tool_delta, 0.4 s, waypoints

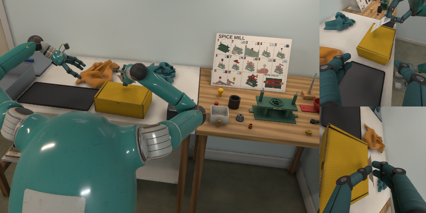R -149 707 1261, -34 52 79, 12 -81 58, 0, tips 0 -9 144, 12 6 146, -12 6 146. L -372 716 1310, 79 62 4, 9 -6 -99, 100, tips 0 59 146, 12 -58 147, -12 -58 147. Base. Camera 1702, 2 57 82, 100 -3 0

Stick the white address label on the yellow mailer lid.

R502449528499500501500t500501500i500499500m500499499 L501500500500500500501t500499500i500500500m500501500
